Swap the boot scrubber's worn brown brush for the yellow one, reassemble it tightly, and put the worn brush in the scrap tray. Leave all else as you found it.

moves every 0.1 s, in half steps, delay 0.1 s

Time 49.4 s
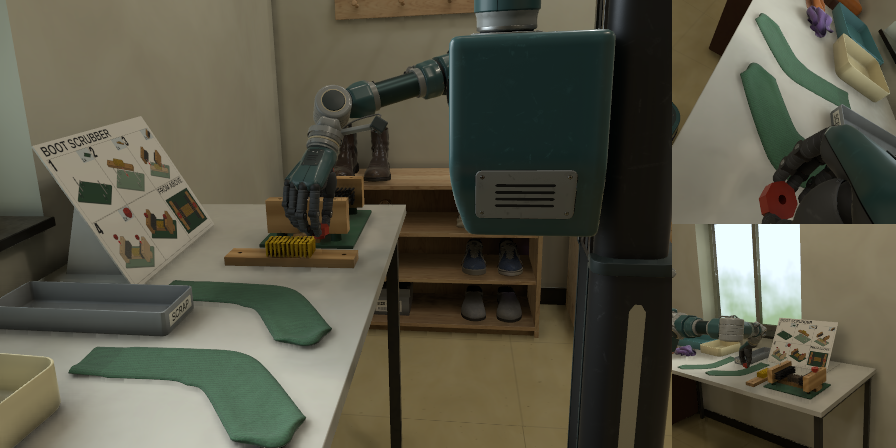C516 R490579528501600500455500411027t515526624i521568625m504569626r488563622l472565609e575512567

R503536485t501513497i499492498m500493498
R503536489500504500500
R502538492501502502500
R502538492
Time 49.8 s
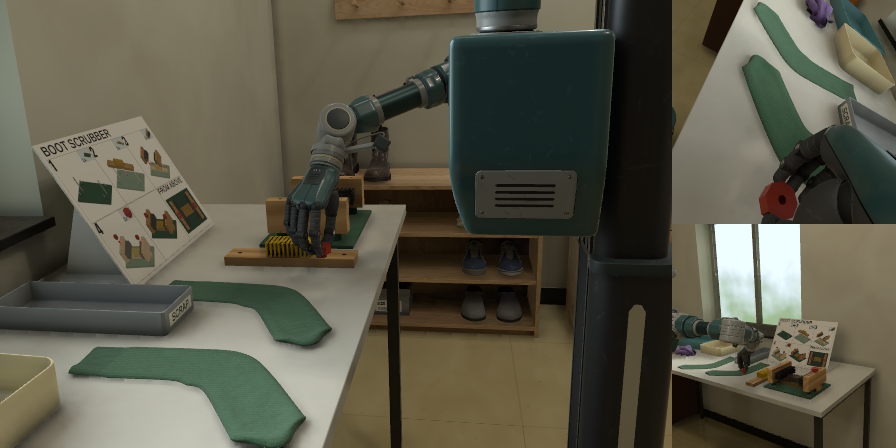C516 R491587525501600500451500413027t515526624i521568625m504568626r488563622l472565609e574514568

R500536496
R501530497t500511498i500494499m500495499
R502520499t500504499i500498499m500498499
R502510499t500499500i500501500m500501500r500501500l500501500
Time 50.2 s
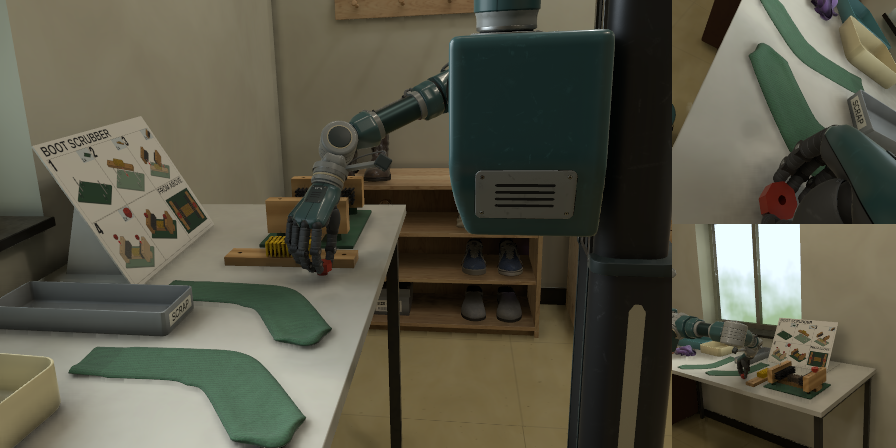C516 R491595524501600500451500413028t515526624i521569625m504568626r488563622l472565609e572517568

Rt500499500i500501500m500501500r500502500l500502500
Rt500498500i500502500m500502500r500503500l500503500
Rt500498500i500503500m500503500r500503500l500503500
Rt500494500i500506500m500506500r500507500l500507500
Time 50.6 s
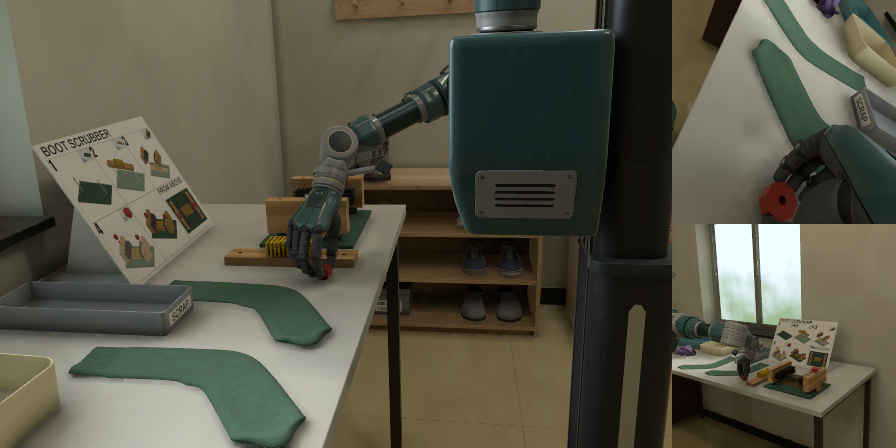C516 R491596524501600500451500413031t515524624i521570625m504570626r488564622l472566609e572518568

Rt500492500i500507500m500507500r500511500l500513500
Rt500494500i500505500r500511500
hold
hold
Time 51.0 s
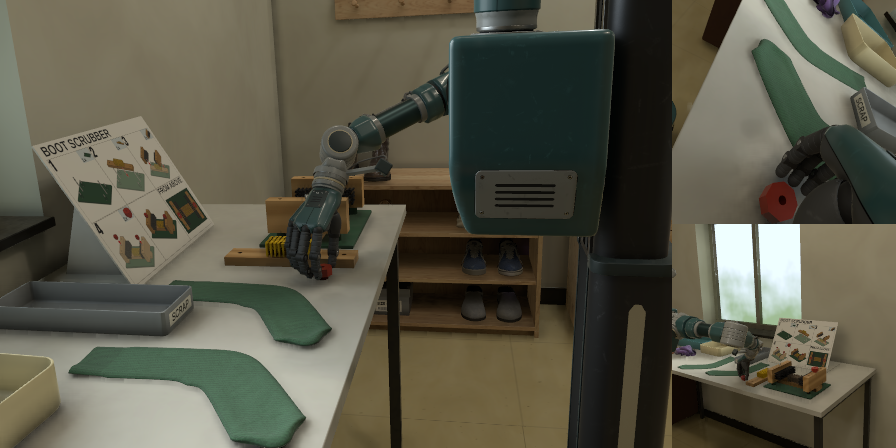C516 R491596524501600500451500413045t515517624i521577625m503577626r488575622l472578610e572518568

R500472500500504500500
R501444509500512500500
R501430530500538500500
R502436552500562500500e551412480
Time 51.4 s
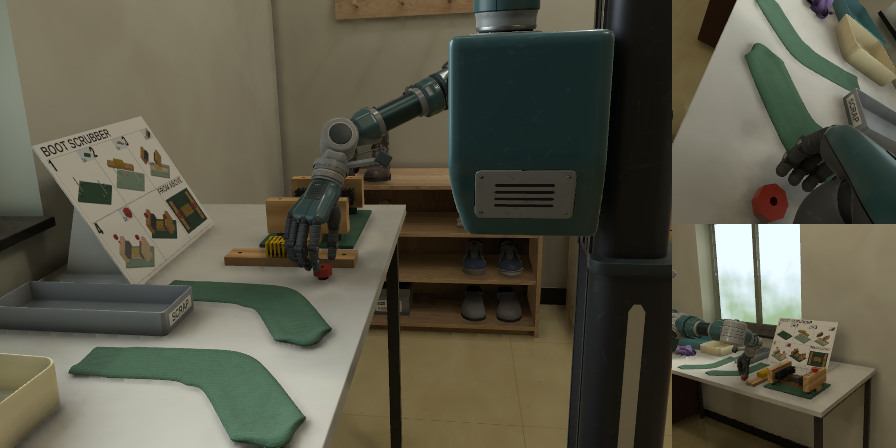C516 R491591525501600500448500415047t515516624i521578625m503578626r488578622l472580609e574514568

R503448568500580500500
R504458574500586500500
R505466571500582500500
R503468565500576500500
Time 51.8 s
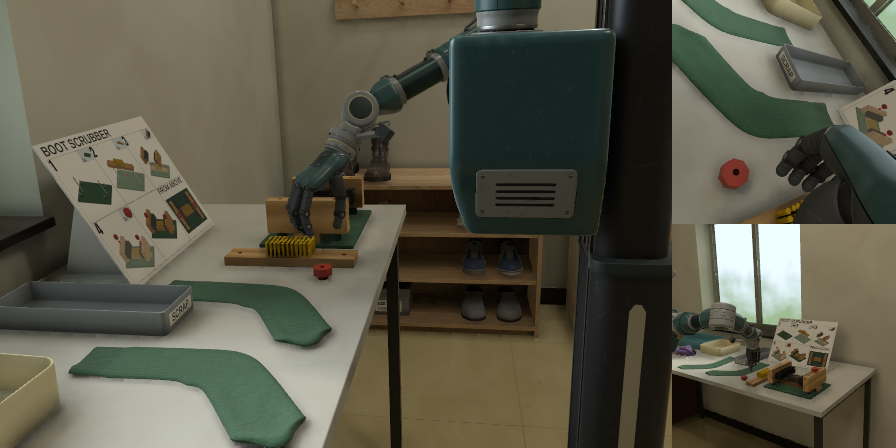C516 R491580539501600499412500452047t515516624i521578625m503578626r488578622l472580609e583495563

R501472557500572500500
R500474551500566500500e488434472
R499476547499560498500e508478486
R500472556500566500500
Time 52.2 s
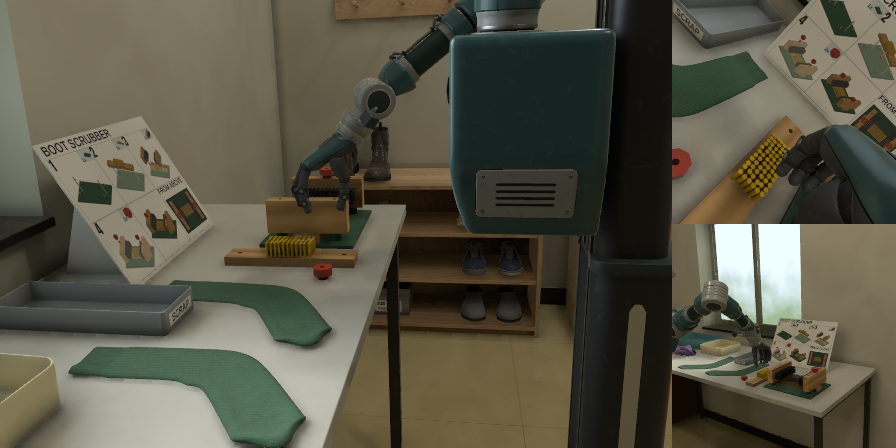C516 R492574551501600499400501501047t515516624i521578625m503578626r488578622l472580609e583477556

R503468568500580500500
R502464575500588500500
R501462578502592499500
R501462578502592499500
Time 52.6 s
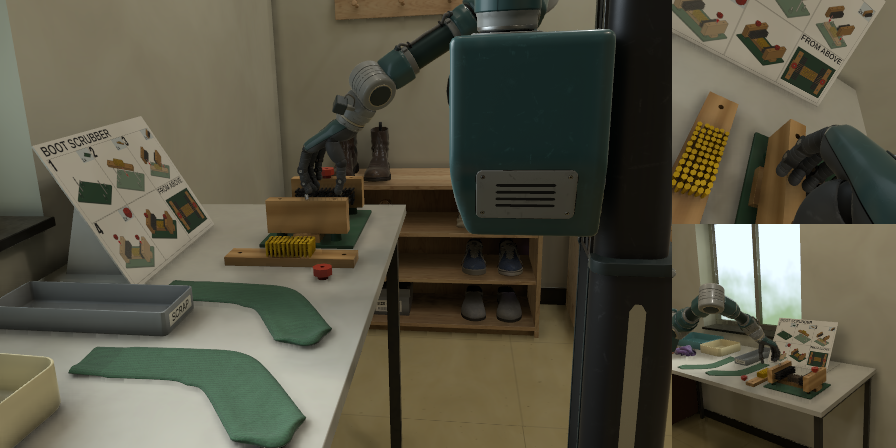C516 R492567565500600499415501552047t515516624i521578625m503578626r488578622l472580609e587481556

R501464578502592499500
R503464577500592500500
R501464578499592498500
R502468571499582498500
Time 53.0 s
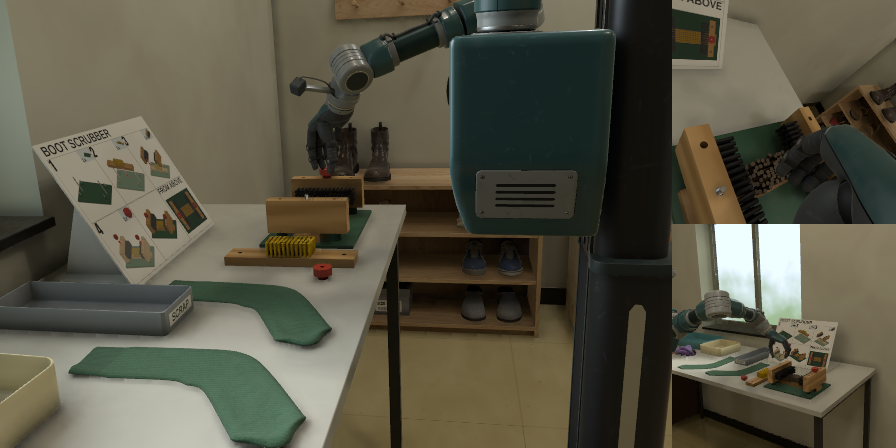C516 R492559582499600500464500593047t515516624i521578625m503578626r488578622l472580609e582487560

R503476554499566498500e456562528
R504480542501552497500e459554521
R506482538501548497500e459522513
R507480547499556498500e445454497
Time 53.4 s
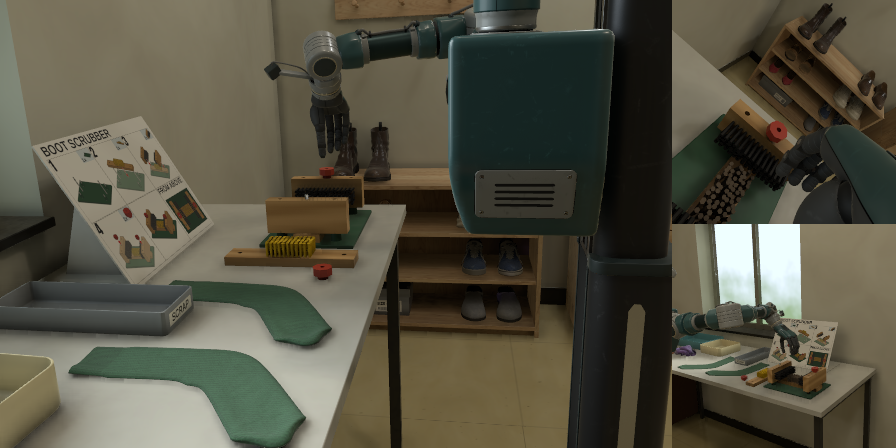C516 R493554595499600500513500599047t515516624i521578625m503578626r488578622l472580609e573499566

R504472555500566500500e425414486
R500466563500574500500
R501468569500582500500
R503474572500584500500
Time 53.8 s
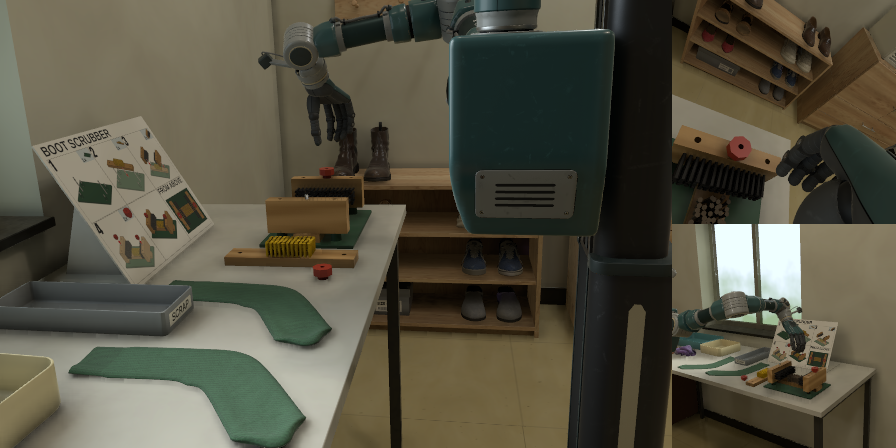C516 R494548606500600499555501583047t515516624i521578625m503578626r488578622l472580609e560487564

R502488566502578499500
R504500558502570499500
R505524548502558499500
R504554539501544502500
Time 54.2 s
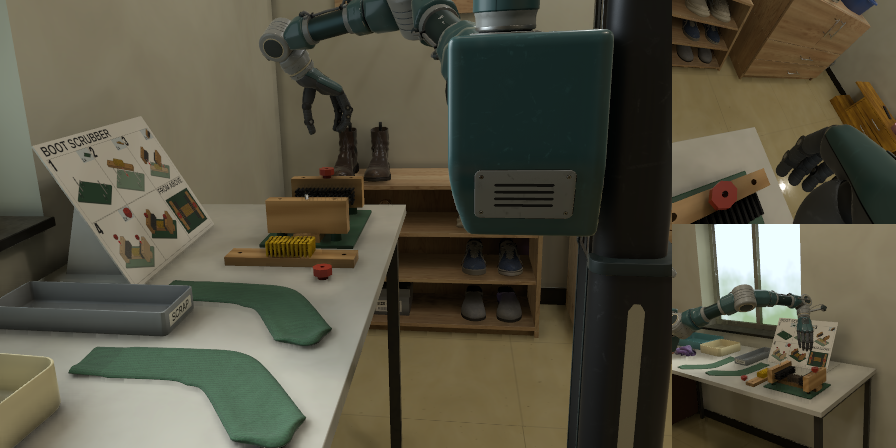C516 R493546620500600499591500541047t515516624i521578625m503578626r488578622l472580609e537485561

R504570523501528502500
R505566509502512499500
R506542499
R504516495
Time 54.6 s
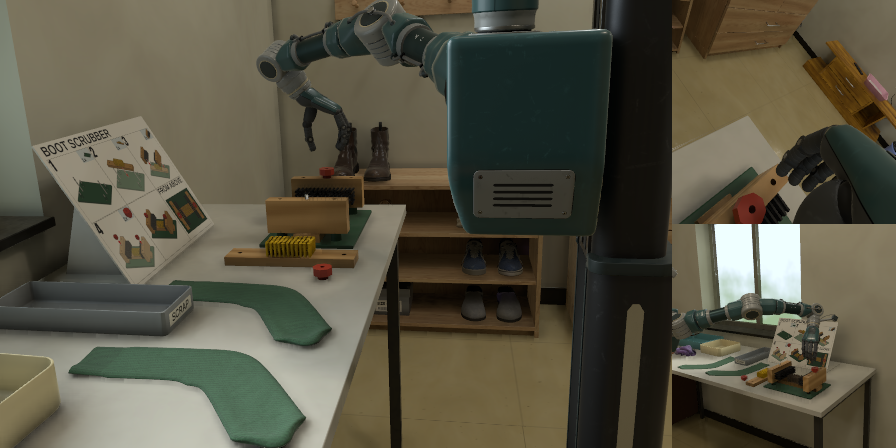C516 R493558626500600499598500519047t515516624i521578625m503578626r488578622l472580609e525496561

R502500496501500502500
R502498496
hold
hold
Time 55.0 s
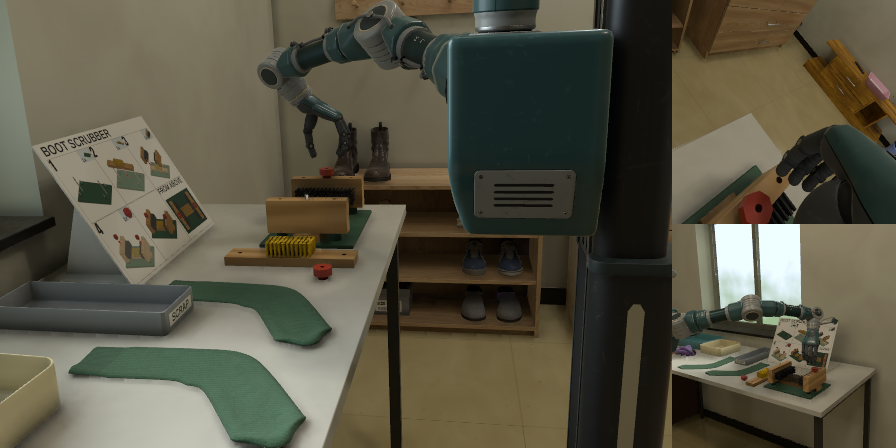C516 R494561626500600500598500519047t515516624i521578625m503578626r488578622l472580609e525497561

R502510496
R500528496e479516496
R500542496e461508485
R500538496t500502500i500499500m501498499r500499500e453502479
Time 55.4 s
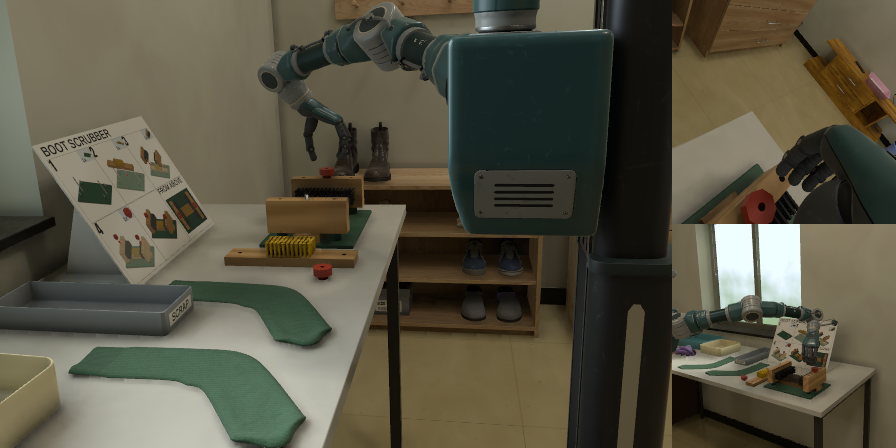C516 R494564626500600500598500519047t515516624i521578625m503578626r488578622l472580609e525498561

R502522496t500506500i500495500m501494499r500495500l500496500e464500482
Rt500506500
Rt500505500i500495500m500495500r500494500l501496500
R502498496t500504500i500495500m500496500r500494500l501496500
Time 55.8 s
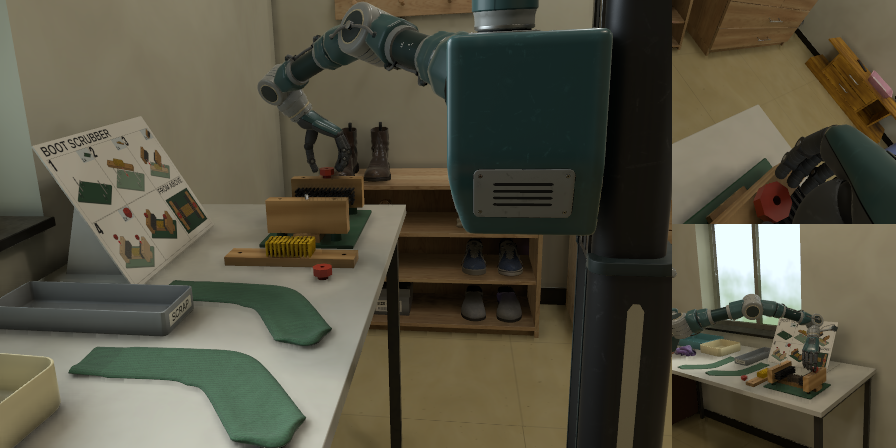C516 R493569626500600500598500519038t515520624i521574625m504573625r488574622l472577609e518496557

Rt500504500i500495500m500496500r500494500l500496500
Rt500499500i500495500m500496500r500494500l500496500
Ri500495500m500496500r500494500l500496500
Ri500500499m500496500r500494500l500495500
